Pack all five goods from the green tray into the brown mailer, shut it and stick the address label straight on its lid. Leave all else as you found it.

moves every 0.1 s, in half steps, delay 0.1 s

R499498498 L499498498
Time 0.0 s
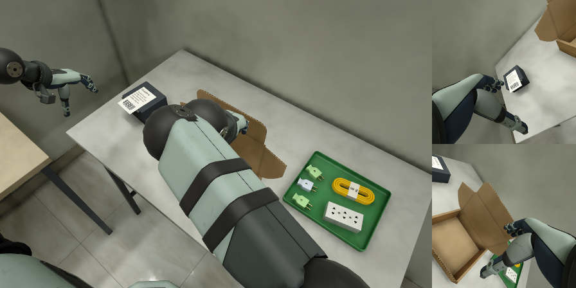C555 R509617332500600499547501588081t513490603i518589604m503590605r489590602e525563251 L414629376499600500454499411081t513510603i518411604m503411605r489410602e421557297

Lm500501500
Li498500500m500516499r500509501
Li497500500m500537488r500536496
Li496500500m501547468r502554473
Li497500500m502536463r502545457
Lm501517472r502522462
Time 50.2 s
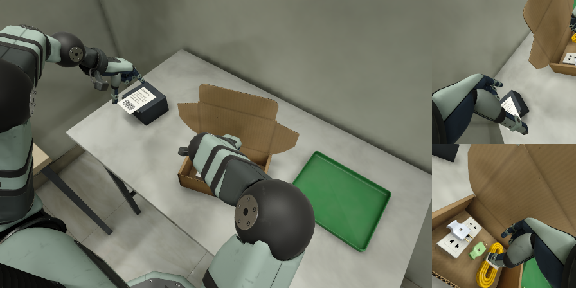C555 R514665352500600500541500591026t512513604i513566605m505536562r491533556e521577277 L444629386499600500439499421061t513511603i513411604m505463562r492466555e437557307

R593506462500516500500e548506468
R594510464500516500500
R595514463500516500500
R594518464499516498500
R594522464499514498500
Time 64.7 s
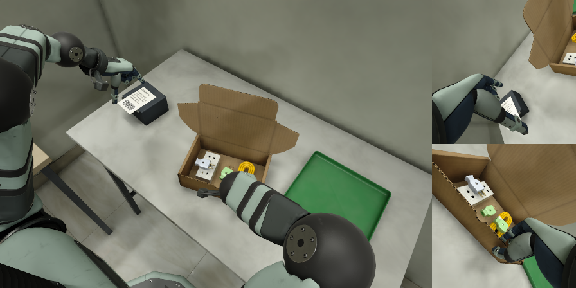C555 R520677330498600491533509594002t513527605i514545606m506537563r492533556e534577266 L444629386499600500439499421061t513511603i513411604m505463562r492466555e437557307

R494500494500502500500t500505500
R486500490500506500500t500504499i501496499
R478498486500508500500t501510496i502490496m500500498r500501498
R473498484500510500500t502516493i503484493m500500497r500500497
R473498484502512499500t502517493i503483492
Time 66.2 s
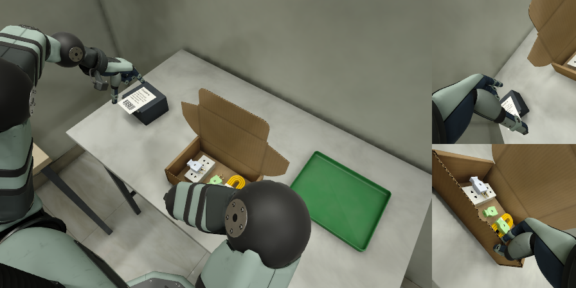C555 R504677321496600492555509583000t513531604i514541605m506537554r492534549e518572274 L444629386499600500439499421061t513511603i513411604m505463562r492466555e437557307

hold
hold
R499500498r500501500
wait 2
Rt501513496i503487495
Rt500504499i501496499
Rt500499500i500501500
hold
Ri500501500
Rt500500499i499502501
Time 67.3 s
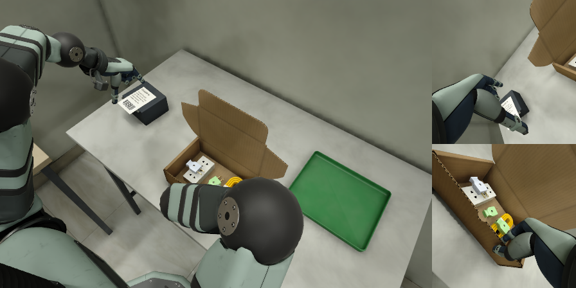C555 R502677321496600492556509582000t513528605i514541605m506538553r492535547e516572274 L444629386499600500439499421061t513511603i513411604m505463562r492466555e437557307

Rt500498500i499504501
Rt500494500i498511500m500499503r500499502
Rt500490500i499515498m500500505r500499504
R501498497t500489500i498520499m500500505r500498505
Rt500489500i499515500m500500503r500499505
Rt500490500i500511501r500500504
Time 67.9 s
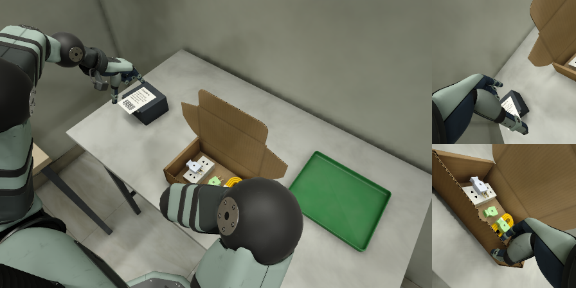C555 R502677321496600492556509582018t513518605i513559604m506537557r492534552e516572274 L444629386499600500439499421061t513511603i513411604m505463562r492466555e437557307

Rt500494500m499499504
Rt500498500
Rt500501500r500500501
Rt500502500
R499496498m500500501
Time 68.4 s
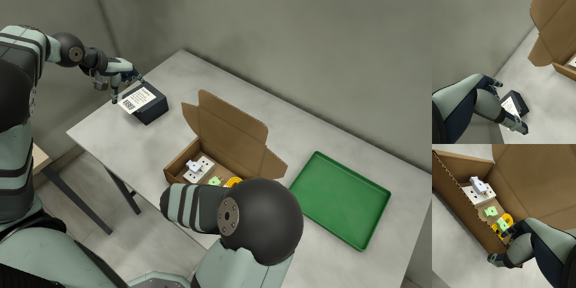C555 R502677321496600492556509582027t513512605i513566605m505536562r492534555e516572274 L444629386499600500439499421061t513511603i513411604m505463562r492466555e437557307

R499486498
R501472497
R501454497500496500500e514480467
R500436500503492501500
R505420504506486498500
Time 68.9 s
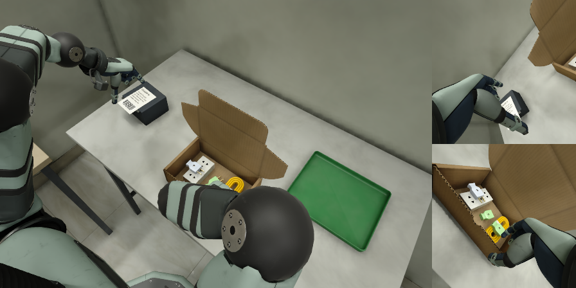C555 R502668321496600493554508584026t513513605i513566605m505536562r492534555e518567267 L444629386499600500439499421061t513511603i513411604m505463562r492466555e437557307

R508406509507478496500
R508402509507476496500
R507404510506476498500
R506418508505478497500
R506438506505484497500
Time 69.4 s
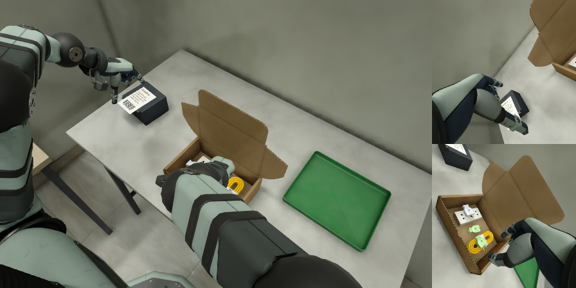C555 R505643324500600499535501594026t513513605i513566605m505536562r492534555e523560248 L444629386499600500439499421061t513511603i513411604m505463562r492466555e437557307

R501466502
R500488500500498500500
R499498498
R499500498
hold
hold
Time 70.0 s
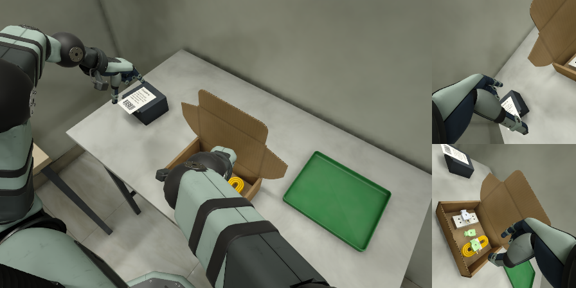C555 R505639325501600499531500595026t513513605i513566605m505536562r492534555e523559245 L444629386499600500439499421061t513511603i513411604m505463562r492466555e437557307

hold
B496501500
B485504500
B471509499
B459512499
B451514500
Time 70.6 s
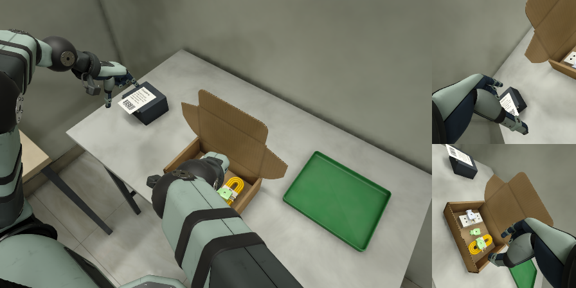C555 R496639318500600499532501595026t513513605i513566605m505536562r492534555e513559238 L435629380499600500439499421061t513511603i513411604m505463562r492466555e427557299

B448515500
B452514500
B462511500
B475508500
B490503500
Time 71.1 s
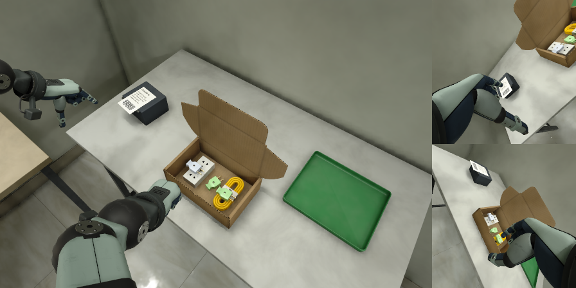C555 R476638304501600500532500595026t513513605i513566605m505536562r492534555e496559226 L415629365500600500439500421061t513511603i513411604m505463562r492466555e410557288

hold
hold
hold
hold
hold
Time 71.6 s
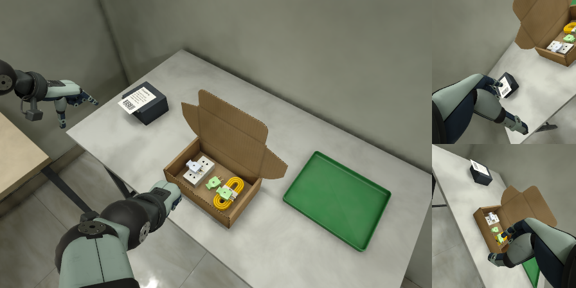C555 R476639304500600499532501595026t513513605i513566605m505536562r492534555e494559224 L416629366499600500439499421061t513511603i513411604m505463562r492466555e408557286

hold
hold
hold
R499502498 L499502498
R498512497e500516500 L498512497e501516502
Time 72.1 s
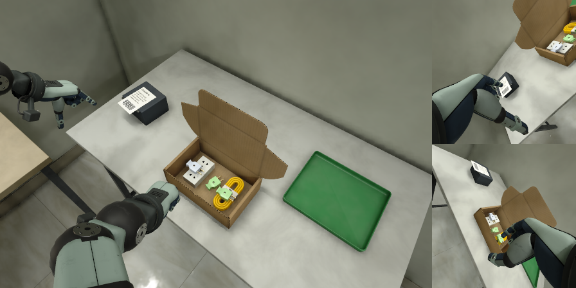C555 R476639304500600499532500595026t513513605i513566605m505536562r492534555e494559224 L415629365499600500439499421061t513511603i513411604m505463562r492466555e408557286

R498528497e500534500 L498528497e500534500
R501542497e501544502 L501542497e501544502
R502552499e503546508 L501550497e503544505
R499550498e503544508 L499550498e503544505
R499542498e499542503 L499544498e501542504
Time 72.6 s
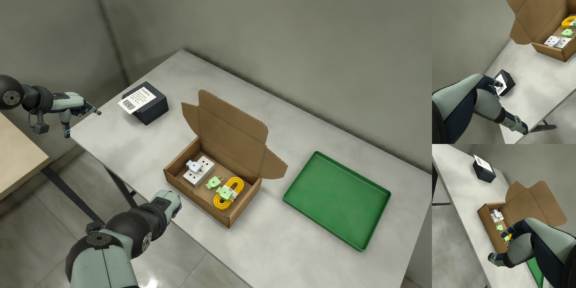C555 R476650304500600499532501595026t513513605i513566605m505536562r492534555e494567225 L415640365499600500439500421061t513511603i513411604m505463562r492466555e408565286

R498538497e500542500 L498540497e499542503
R498538497e501542502 L498538497e501542502
R499536498e501540502 L499536498e501540502
R502532499e502538499 L499532498e500538500
R501522497e499534496 L499520498e498534497
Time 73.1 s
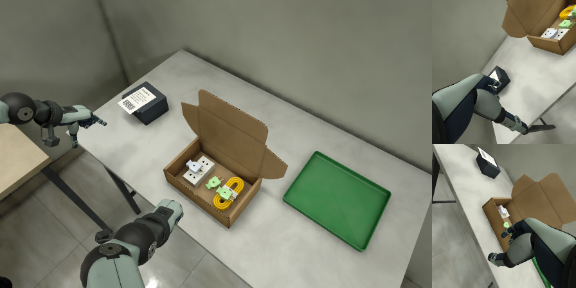C555 R476661304501600499532500595026t513513605i513566605m505536562r492534555e494579225 L415651365499600500439499421061t513511603i513411604m505463562r492466555e408577287

hold
R498498497 L501498497
R499498498
hold
hold
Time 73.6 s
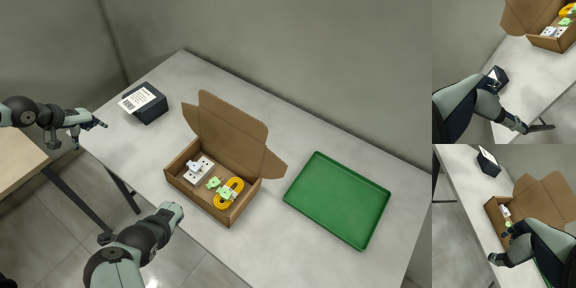C555 R476662304501600499532500595026t513513605i513566605m505536562r492534555e494583224 L415653365499600500439499421061t513511603i513411604m505463562r492466555e408581286

R516482506504502502500 L510494501501500497500t500497501i500503501
R536462514509504506500 L521486503499500496500t500494501i500506501
R553446522512506511500 L528482506501500494500t500491501i500509501
R565438529513508513500 L532482508500500493500t500490500i500510500
R567434532513508513500 L536478510500502493500t500489500i500510500
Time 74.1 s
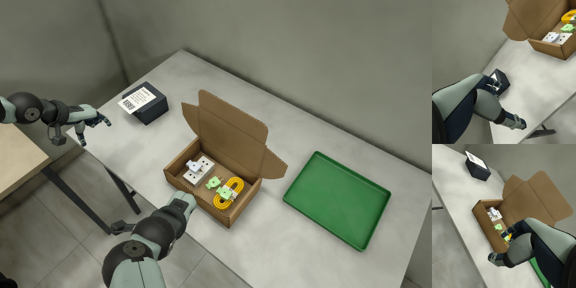C555 R485653308494600506535496594026t513513605i513566605m505536562r492534555e498584220 L420650367503600500439502421049t513503605i513419605m505463562r492466555e408581286

R566434530513508513500 L538476511500502493500t500489500i500510500
R566432530515508512500 L542474508501502490500t500489500
R568432529515510512500 L540472507501500490500t500495500i500506500
R566432530515510512500 L540470502499500488500t500497500i500505500
R566432530515508512500 L538470499499502488500t500497500
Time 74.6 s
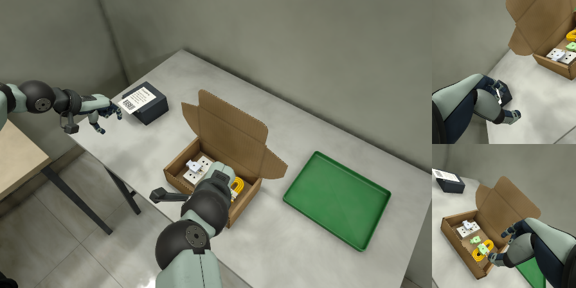C555 R505633319483596521545488589026t513513605i513566605m505536562r492534555e505588216 L433642370512599499438507422029t513490604i513432605m505463562r492466555e407581287

R564432532515508512500 L534470494499502488500t500493500i500507500
R564432532515508512500 L533466488501502487500t500501500i500501500
R564434532515508512500 L530464480501502487500t500499500i500502500
R564436532515508512500 L527464475499500488500t500501500i500498500
R563448540516510513500 L519470475499500488500
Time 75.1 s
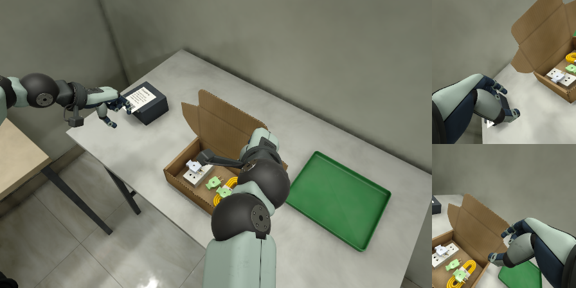C555 R521616328474590534552483584026t513513605i513566605m505536562r492534555e506590221 L442634367522597499438514423025t513487605i513436605m505463562r492466555e405579285

R557462549517510515500 L516474477501502490500
R541492550516510513500 L514478481499502491500
R523516545514508510500 L512480482500500493500
R508514526509504506500 L506486487499500496500
R502502506
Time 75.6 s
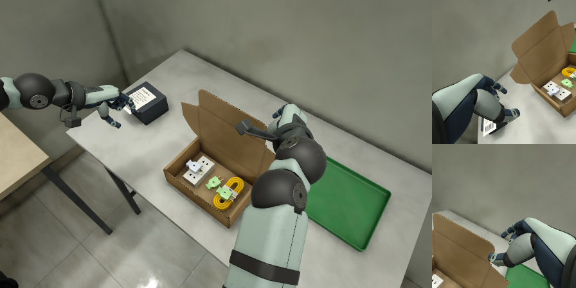C555 R533613341467582548561480577026t513513605i513566605m505536562r492534555e508596233 L447628362530595499439518423025t513487605i513435605m505463562r492466555e404578279

hold
hold
hold
hold
L499500498
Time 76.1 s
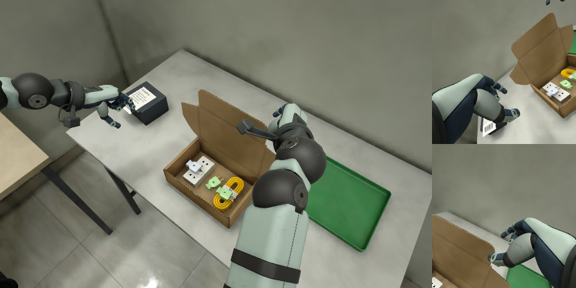C555 R533613342467581548561479576026t513513605i513566605m505536562r492534555e508597234 L446628361530595499439518423025t513487605i513435605m505463562r492466555e403578279

L502502499500502500500
R496498498 L509508499501504502500
L519512499501506502500e501502512
L529516497501508502500e493500514
L535520496502510503500e492500517
L542522491502512503500e492500520
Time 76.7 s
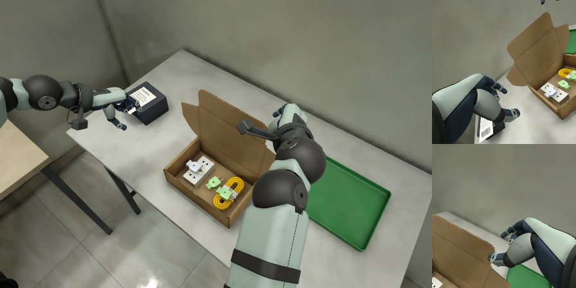C555 R533613342467581548561479576026t513513605i513566605m505536562r492534555e508597234 L452631361529596498435518427025t513487605i513435605m505463562r492466555e402578282

L550522486502514503500e489500524
L557522481502514503500e489500527
L557520481503512501500e484500530
L552518484502510499500e475502538
L541516489499504496500e465504548
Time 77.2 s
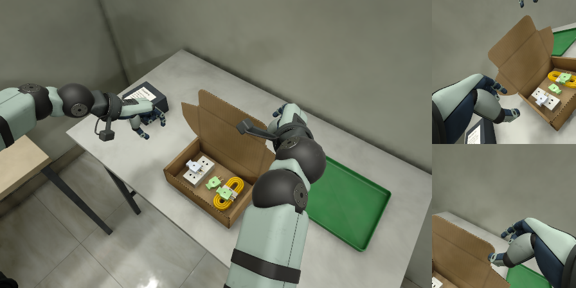C555 R533613342467581548561479576026t513513605i513566605m505536562r492534555e508597234 L465637358526597496426517435025t513487605i513435605m505463562r492466555e399578287

L528514496497498495500e456506556
L518510498497494495500e449510561
L508502497497492495500e445516561
L499490496497492495500e442520558
L491482497499492496500e443524555
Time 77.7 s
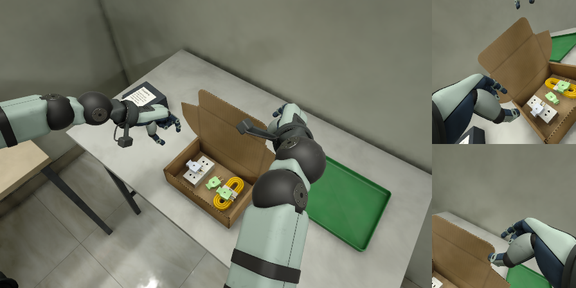C555 R533613342467581548561479576026t513513605i513566605m505536562r492534555e508597234 L473640357530595494428518433025t513487605i513435605m505463562r492466555e386580301

L477476501501492497500e442528551
L465472504502492499500e443532548
L455472508503492501500e445534544
L446474512501492502500e448534537
L443476512501492502500e453534531
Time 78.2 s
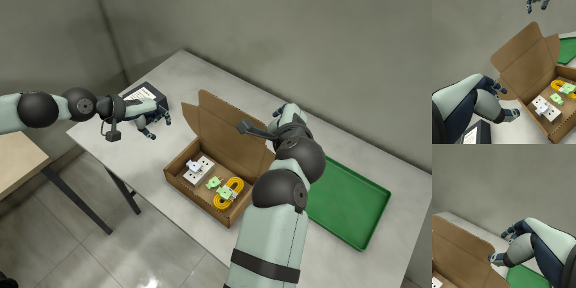C555 R533612342467581548561479576026t513513605i513566605m505536562r492534555e508597234 L465633358532595496434520428025t513487605i513435605m505463562r492466555e365589316

L443478512501492502500e458534528
L445480511499494503500e464530522
L450484507499496503500e471526517
L457488504501496502500e477522513
L468492502501496502500e487516509
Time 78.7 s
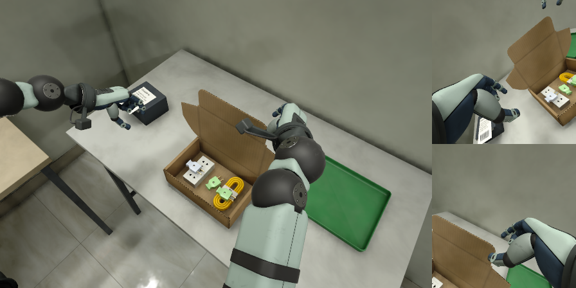C555 R533613342467581548561479576026t513513605i513566605m505536562r492534555e508597234 L451629361531595498437519424025t513487605i513435605m505463562r492466555e356596321

L479494502e494510506
Le501504504
L498498497
hold
hold
hold
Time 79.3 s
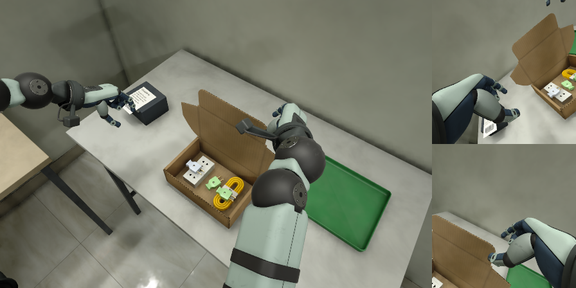C555 R533613342467581548561479576026t513513605i513566605m505536562r492534555e508597234 L446628362531595499439519423025t513487605i513435605m505463562r492466555e353599322

hold
hold
hold
L499498496
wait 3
L512514485
L526534471499500496500
L537550458500500493500
L546560450501500490500
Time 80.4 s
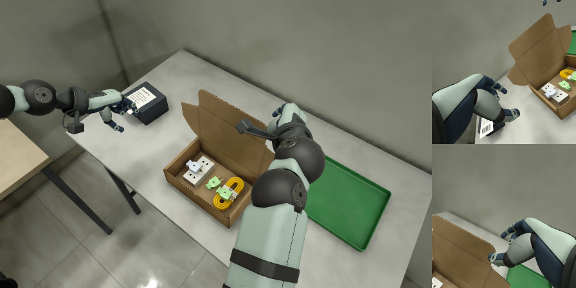C555 R533613342467581548561479576026t513513605i513566605m505536562r492534555e508597234 L449631359532595499439520423025t513487605i513435605m505463562r492466555e353599323

L549562448499502488500
L549562448499502488500
L549564448501500490500
L549564448499500491500
L548564449498502489500
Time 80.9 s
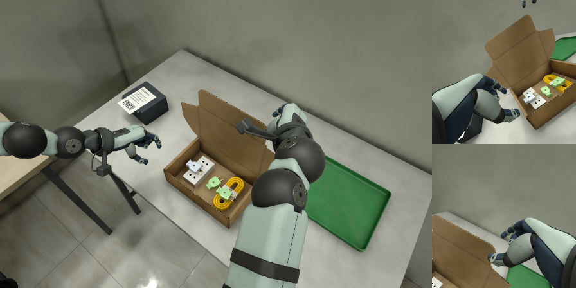C555 R533613342467581548561479576026t513513605i513566605m505536562r492534555e508597234 L465650344541591499441526424025t513487605i513435605m505463562r492466555e364600327

L547564454499502488500e562514521
L538558470501500490500e556522523
L528548484500500493500
L516526494499502496500
hold
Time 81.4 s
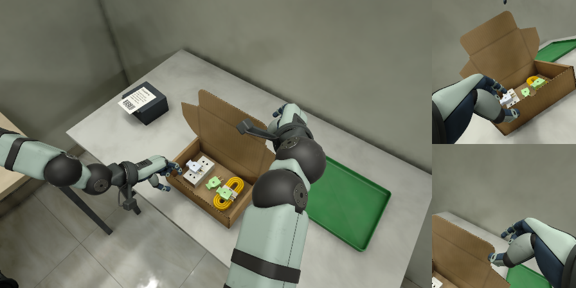C555 R533613342467581548561479576026t513513605i513566605m505536562r492534555e508597234 L476666336548588498442530424025t513487605i513435605m505463562r492466555e376605332

hold
hold
hold
hold
hold
hold
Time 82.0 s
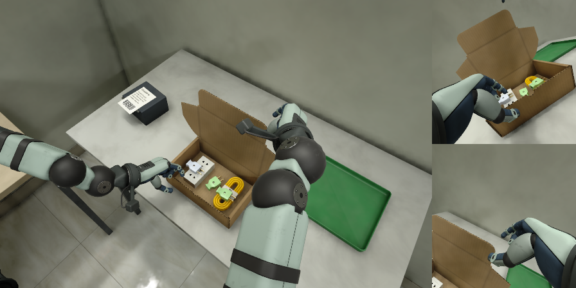C555 R533613342467581548561479576026t513513605i513566605m505536562r492534555e508597234 L476666336549587498442530424025t513487605i513435605m505463562r492466555e376605332

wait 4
R498498497
hold
hold
hold
R491512508t500503500i500497500 L506512501t500496500i500503500
R485526517500498500500t500505500i500495500 L512522504500502500500t500495500i500505500
R482534524 L515528504t500495500
R484534523500498500500t500505500i500496500 L516528502t500495500i500504500
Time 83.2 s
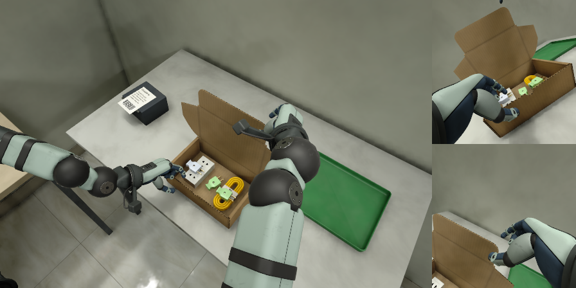C555 R531615344467581548561479577023t513515605i513564605m505536562r492534555e509598235 L477668337549587497442530425021t513484605i513437605m505463562r492466555e377606333

R482532519t500504500i500496500 L515526497t499496500i499504500
R484530516t500504500i500496500 L512524497t499496500i499504500
R491518508t500504500i500496500 L508514497t500495500i500505500
R496504501t500505500i500496500 Lt500495500i500505500
Rt500505500i500496500 Lt500495500i500505500
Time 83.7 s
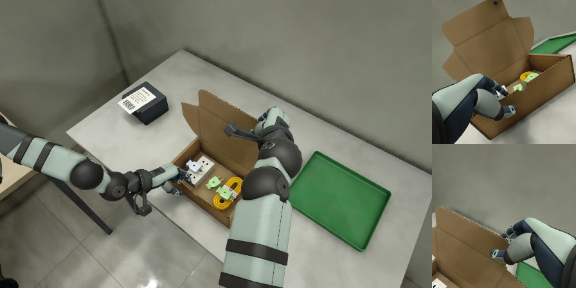C555 R528623349467581548560479577014t513521605i513558605m505536561r492534555e509600238 L481675337549587497441530425012t512478605i513443605m505464562r492466555e383609335

Rt500504500i500496500 Lt500495500i500505500
Rt500505500i500496500 Lt500495500i500505500
Rt500505500i500496500 Lt500495500i500506500
Rt500505500i500495500 Lt500495500i501506500
Rt499505500i500495500 Lt500495500i501506500
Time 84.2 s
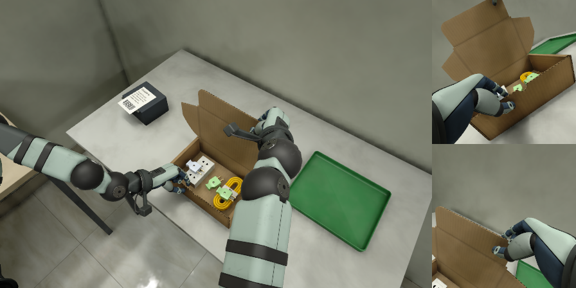C555 R528623349467581548560479577003t513529605i513552605m505536561r492534555e509600238 L481675337549587497441530425000t513470605i513451606m505463562r492466555e383609335

Rt499505500i500495500 Lt500498500i501506500
Rt499505500i500495500 Lt501494498i501505498
Rt500505500 Lt501486494i502513494m501500498r500500498
Rt501506498i501493498m500500501 Lt503478490i504519490m501500497
Rt502513494i503486493m500500498r500500498 Lt503476489i504519489r500500497
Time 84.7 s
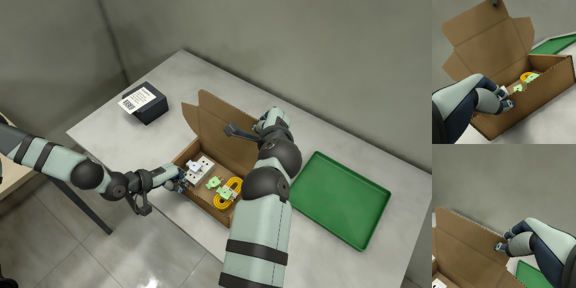C555 R528623349467581548560479577000t512534605i513547606m505536561r492534555e509600238 L481675337549587497441530425000t513469605i514457605m505463561r492466554e383609335

Rt503521489i505478488 Li504517490m500500497
R492504496503500498500m500500497r500500497 Lt502478490m500500497r500500498
R486504483510500493500t502521490i503480490m500500497 Lt502480491r500500498
R482504476516500487500r500500498e530504456 Li504519490m500500497r500500498
R483504478521500484500i504480490m501500497r500500498e532510454
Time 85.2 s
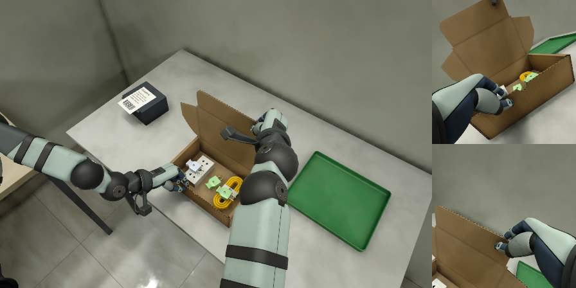C555 R526623348469580551559475576000t513536604i514545605m505537558r492534553e511600234 L481675337549587497441530425000t513466604i514456605m506463557r492466551e383609335

R489506483524500482500 L499498498m500500497r500500498
R494506492524500479500m500500498r500500498
R499508498524500479500
R500510500526500481500m500501498r500501498 Lm500499499r500499498
R502514499526498481500
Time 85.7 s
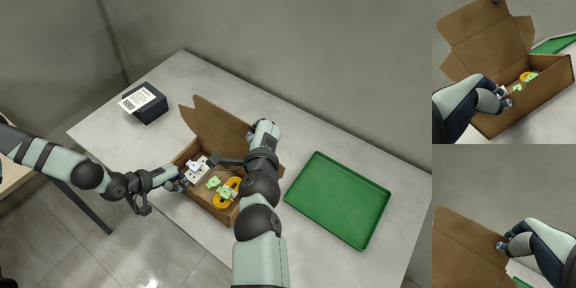C555 R524624345483570569552447567000t514536604i514546605m505537555r492534550e519603224 L481675337549587497441530425000t513466604i514456605m506463554r492466549e383609335

R503516501524500479500
R501518502524500479500t500519491i504478489r500501498
R500522500524500479500 Lm500500499r500499500
R499526498524500479500
R499530498524502479500
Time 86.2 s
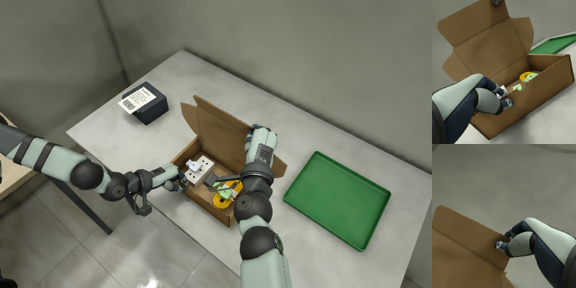C555 R524625345493555583541426553000t515537603i514547605m506538553r492536547e523609222 L481675337549587497441530425000t513466604i514456605m506462553r492465547e383609335

R499532498524502479500t499517492
R499534498524500479500
R498538497524500479500
R498542497523500480500
R498544497523500480500
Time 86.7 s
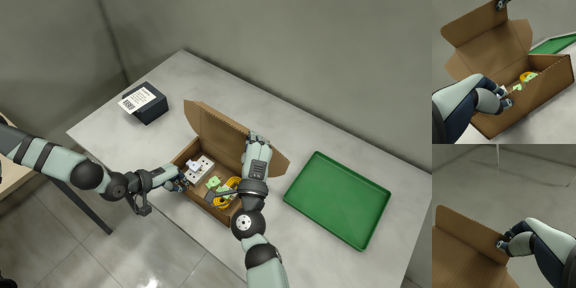C555 R524629344502534594525409532000t514539603i514548606m506538553r492536547e527618226 L481675337549587497441530425000t513466604i514456605m506462552r492464547e383609335

R498544497524500479500
R499546498524500479500
R500548500524502479500
R501546502524500482500e496586541
R502542503519500485500e496582529
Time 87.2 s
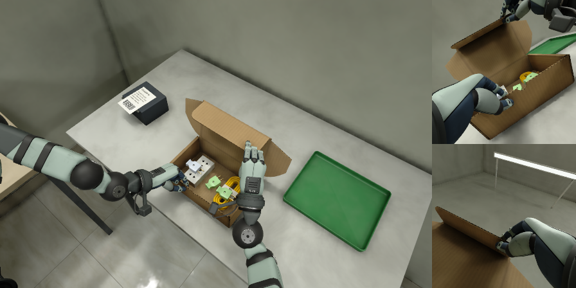C555 R523640344506508600506400507000t512537603i514547605m506538553r492536547e527638239 L481675337549587497441530425000t513466604i514456605m506462552r492464547e383609335

R502528499e497548514
R499508496494502502500e507500488
R498490494482500512500
R496480493475500517500
R494474492472502519500e507430457
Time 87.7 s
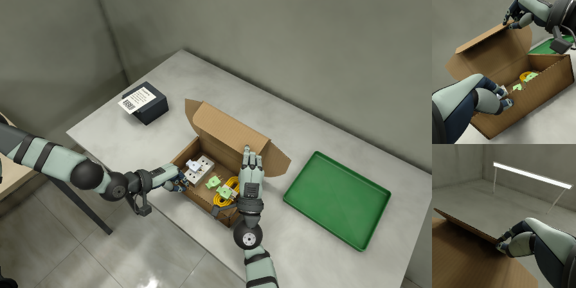C555 R523641344506508599508401508000t511537603i514547605m506538553r492536547e529637236 L481675337549587497441530425000t513466604i514456605m506462552r492464547e383609335

R494472492472500519500t504518492e503430455
R494472492472500519500e499436455
R496472493472500519500
R497472492476500518500 L499498498
R497478492481500515500 Lt501481491i504520489
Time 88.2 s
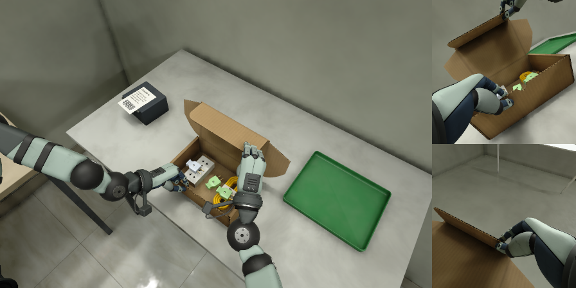C555 R522635342502532595523408530000t512536604i515545605m506538553r492536547e529623226 L481675337549587497441530425000t513466604i514456605m506462552r492464547e383609335

R497486495485500510500t504520490
R498492497
hold
hold
hold
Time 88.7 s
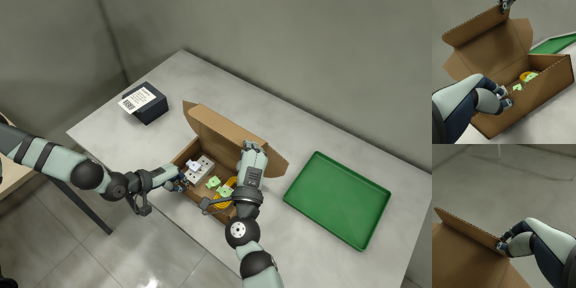C555 R521632341499541591531413540000t513535604i515546605m506538553r492536547e528617221 L481675337549587497441530425000t513467604i514455605m506462552r492464547e383609335

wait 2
Rt502515494i502484493 Lt501486494i503516492
Rt501505498i501494498 Lt500495498i501505498
Rt500499500i499500500 Lt500501500i500499500
Ri499500500
Rt500499500i500501500 Lt500501500
Li500500499
Rt500497499i500503499 Lt500502500i499497500
Rt500492500i499507499m500499503r500499502 Lt500507500i499492500m500501502r500501502
Rt500489500i498512499m500499506r500499504 Lt500512500i499488500m500501504r500501504
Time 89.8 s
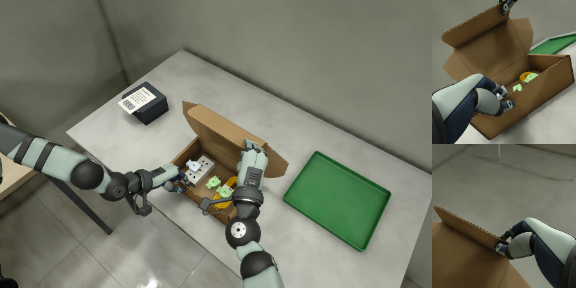C555 R521632341499542591530413540000t513532604i515549605m506538553r492536547e528617221 L481675337549587497441530425000t513469604i514453605m506462552r492464547e383609335

Rt500487501i498515500m500498504r500499504 Lt500513500i499487500m500502505r500502505
Rt500487500i499512500m499500506r500499505 Lt500513500i500488500m500500506r500501505
Rt500490500m499500506r500499505 Li500491500m500500505r500501504
Rm499501506 Lm500499504r500500503
Rm500501505
